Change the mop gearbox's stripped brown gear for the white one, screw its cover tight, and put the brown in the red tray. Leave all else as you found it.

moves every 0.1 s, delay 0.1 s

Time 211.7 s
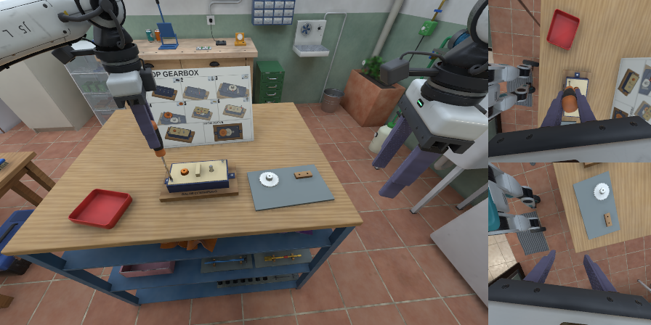C545 R572574312500600500531500595071e626527265 L444575344500600500447500585029e396522288

L499503499500443500500
L500503500500443500500
L500503500500444500500
L500503500500444500500
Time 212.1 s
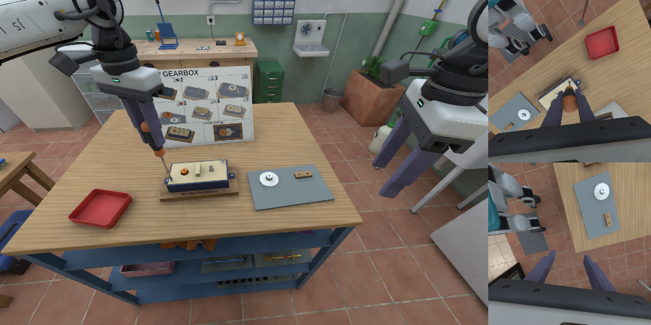C545 R572574312500600500531500595071e626527265 L444575343500600500401500516029e396519287

L500503499500443500500
L501503499500443500500
L501503500500443500500e502492499
L501503500499444500500
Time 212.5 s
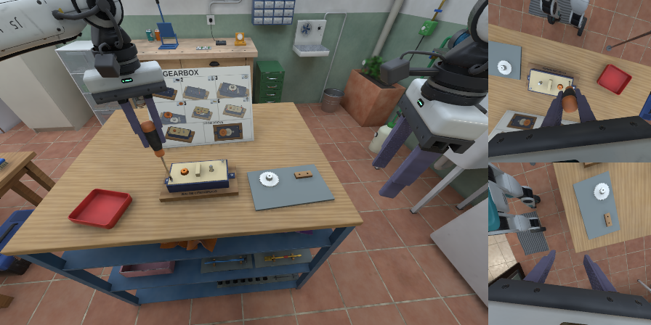C545 R572574312500600500531500595071e626527265 L445575343500600501423501436029e396517286

L500503501499444500500
L500503500499447500500
L500503500500467500500
L500503500500488500500
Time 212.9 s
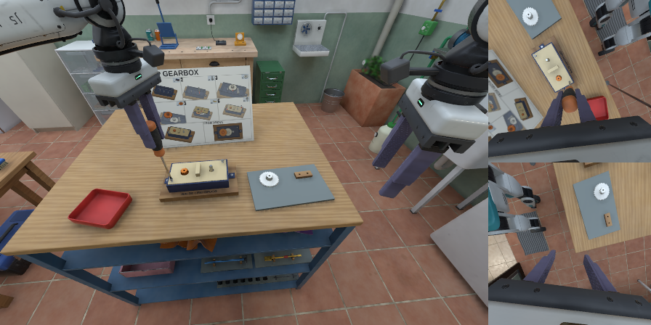C545 R572574312500600500531500595071e626527265 L445575343500600500490500400029e397515286

L500503500
hold
L500502500
L500497500
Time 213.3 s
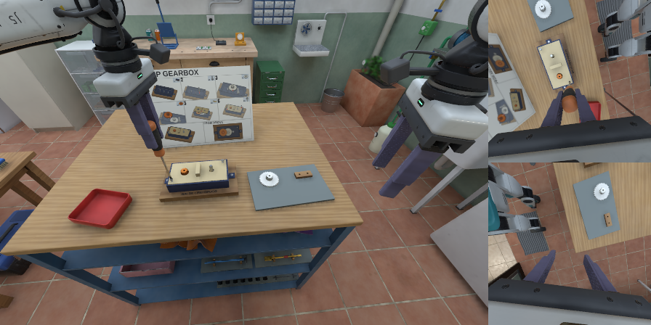C545 R572574312500600500531500595071e626527265 L445575343500600500495500400029e397515286

L500489500
L500477499
L499470496500501500500
L494474482500503500500
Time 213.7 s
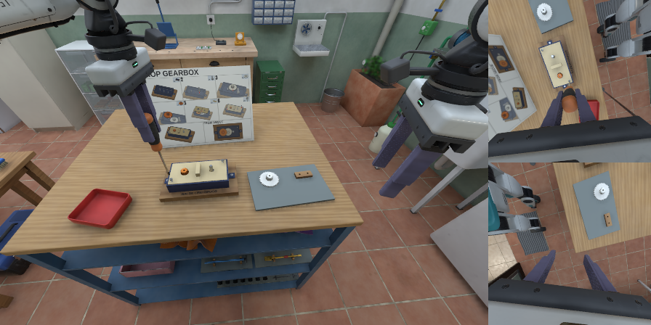C545 R572574312500600500531500595071e626527265 L445566342500600500494500400029e397512285

L490482466500506500500
L486491457500508500500
L485497455499508500500
L487500460499506500500
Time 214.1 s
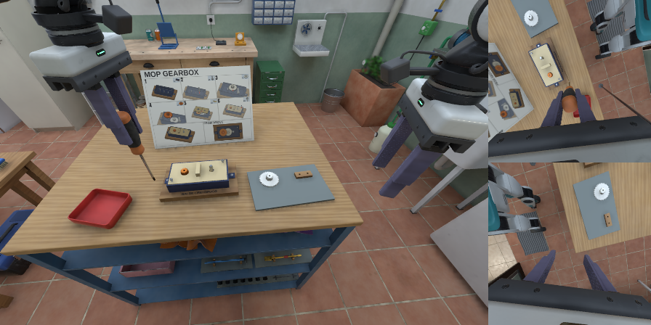C545 R572574312500600500531500595071e626527265 L440561328500600501485501401029e389512278

L490501467498505500500e482503480
L494500481
L498500494499501500500
hold
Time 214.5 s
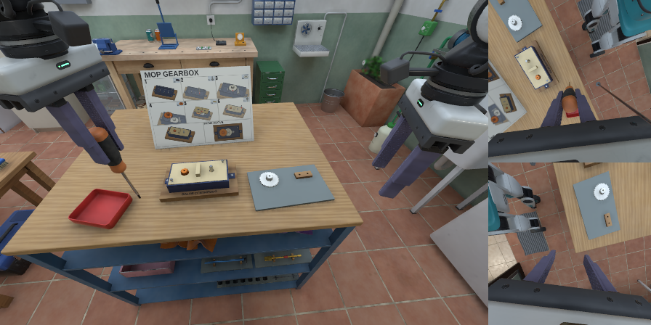C545 R572574312500600500531500595071e626527265 L437562316500600500479500402029e381514269

hold
hold
B500500505
B500500515
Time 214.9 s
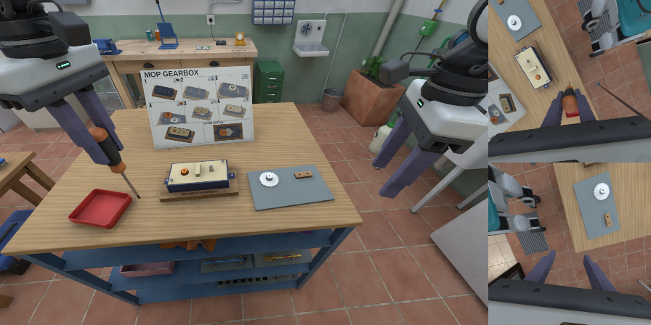C545 R572574312500600500531500595071e626527265 L437562316500600500479500402029e381513269

B500500525
B500500535
R499500500 L499500499 B500500544
B500500552
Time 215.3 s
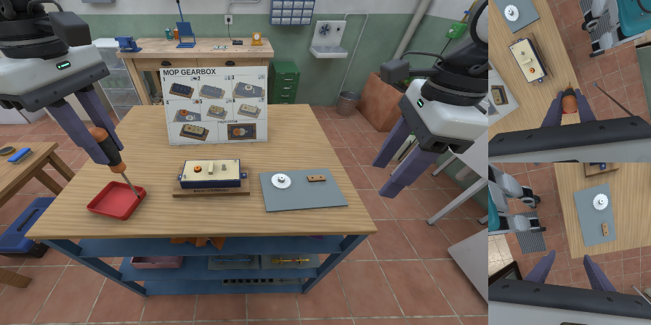C545 R572574312500600500531500595071e626527265 L437562316500600500479500402029e381514269

R499500501 B500500559
B500500565
B500500570
B500500574
